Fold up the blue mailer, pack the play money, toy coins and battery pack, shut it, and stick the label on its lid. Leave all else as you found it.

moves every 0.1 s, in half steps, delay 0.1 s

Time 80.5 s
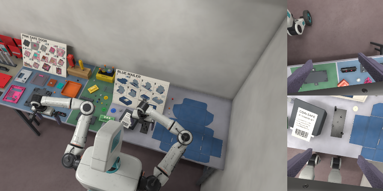C558 R502876421500600500596500474128e562820378 L345870428500600500404500526128e419812420

hold
R500494500 L500494500
R500482500e500482500 L500482500e500482500
R500466500e500464500 L500466500e500464500
R500454500e500456500 L500454500e500456500
R500448500e498454499 L500448500e498454499
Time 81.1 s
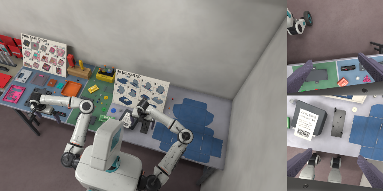C558 R502869421500600500596500474128e562813377 L345863428500600500404500526128e419806420

R500452500e498456499 L500452500e498456499
R500460500e500460500 L500460500e500460500
R500466500e500462500 L500466500e500462500
R500474500e502468501 L500474500e501468503
R500486500e502482501 Le501480503
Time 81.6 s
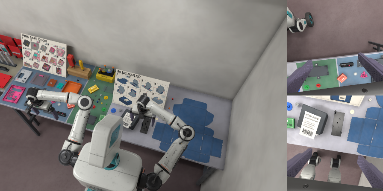C558 R502859421500600500596500474128e562804377 L345853428500600500404500526128e419797420

L500498500
R500502500
hold
hold
hold
hold
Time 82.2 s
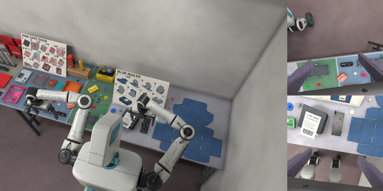C558 R502858421500600500596500474128e562802378 L345852428500600500404500526128e419794420

R496500500499504502500
R490502497500506504500
R487504495498510508500
R483504493497514510500
R477504492496516511500
R471504491492520514500e504502497
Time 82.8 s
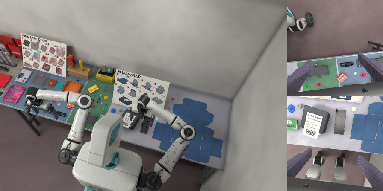C558 R499859421495600499594505466128e563803377 L345852428500600500404500526128e419794420

R467504489491524516500e504502497
R464502487490528518500e505508498
R459502487489532521500e509510496
R455500487485536524500
R451496485482538524500
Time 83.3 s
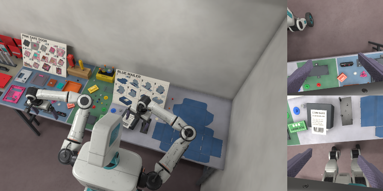C558 R490860418478597494581515444128e564804377 L345852428500600500404500526128e419794420

R450492484479540525500
R450488484475544525500e510510494
R447482485470548527500
R443478487465550526500
R444472490460552528500
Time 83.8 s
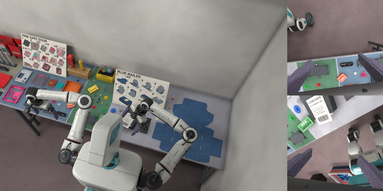C558 R474857413449585488542512410128e567809376 L345852428500600500404500526128e419794420

R446466491457554529500
R448460495451554530500
R450454500445554529500
R456452506438554530500
R461448513433554532500
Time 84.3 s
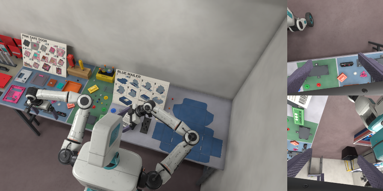C558 R459846412422561487494472404128e570815373 L345852428500600500404500526128e419794420

R467444519428554531500
R473442524424554531500
R480442532418550533500
R490444540413548534500
R499448547409546537500e514524487
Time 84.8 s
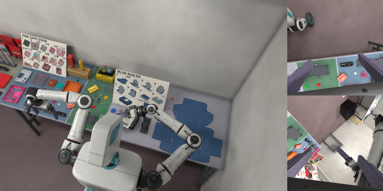C558 R452830419404528499475412459128e574819370 L345852428500600500404500526128e419794420

R506454547406540538500e511528488
R512460545404536539500e512524486
R515468544401532539500e513522484
R521478545400528541500e509522487
R527486547399526543500e510518485
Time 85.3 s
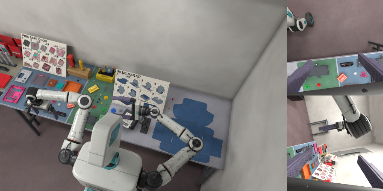C558 R454820430402503520506410543128e577824367 L345852428500600500404500526128e419794420

R530498549398524545500e510518485
R533506548399522547500e510514485
R538518548399522547500e511516483
R539528546401522548500
R544536545402524551500
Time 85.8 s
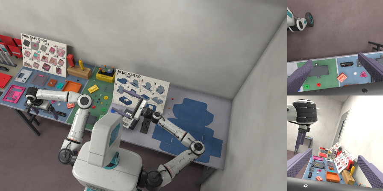C558 R463820444412493546546494588128e579828363 L345852428500600500404500526128e419794420

R555546553403532552500
R573552567421544537500
R586552572449550511500
R590550561467546489500e505486496
R590556544469542481500e504484497
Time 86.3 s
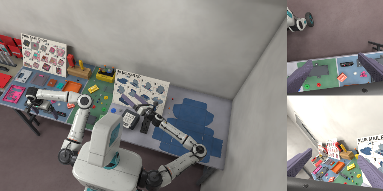C558 R481833460435509575558570542128e582829360 L345852428500600500404500526128e419794420

R589560526467538477500e503482499
R587564508466534475500e504488497
R583566490464528474500e505488496
R577568476462522474500e500486500
R570564463460516473500e500490500
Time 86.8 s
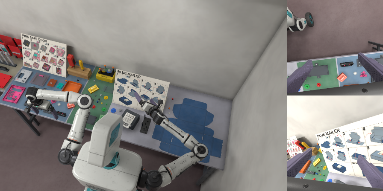C558 R505850465468545584579561497128e583826359 L345852428500600500404500526128e419794420

R563556452460512473500e504488497
R555552441461508476500e501488498 Le500504500
R547546435461502479500e500486500
R541538433460500481500e499492502
R536530431462498482500
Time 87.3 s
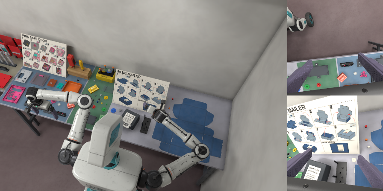C558 R521865450489577562589536471128e583823357 L345852428500600500404500526128e419794420

R529524429466494484500
R527518433468494487500
R523512437470494488500
R520506443472492489500
R516504450475492491500e498502504
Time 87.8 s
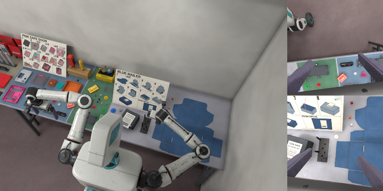C558 R529871431499594535593513467128e584820357 L345852428500600500404500526128e419794420

R513502455479492493500
R509502462482494495500
R510498469487496495500
R508498477490496497500
R504498484492496498500
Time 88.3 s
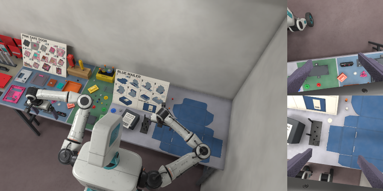C558 R533871419503598517596502472128e584819357 L345852428500600500404500526128e419794420

hold
R501500498
hold
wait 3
L499500497498502499500
L501502494496504500500
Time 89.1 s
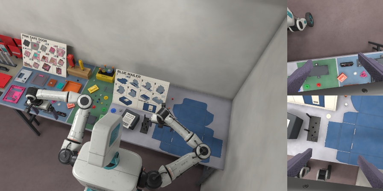C558 R533871417504599514596500474128e584819357 L345852428500600500404500526128e419794420

L501502489495506502500
L500504487493508501500
L501504482491510500500
L501504478487512500500
L502504476484514500500e503520506
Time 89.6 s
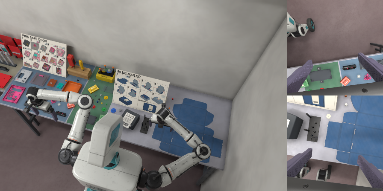C558 R533871417504599514596500474128e584819357 L345852424500600494405502533128e419795420

L502504471484518500500e505524507
L502502467482520499500e504518505
L502502462479520497500e504520505
L502500462475522496500e503526506
L501498460473524495500e503528506
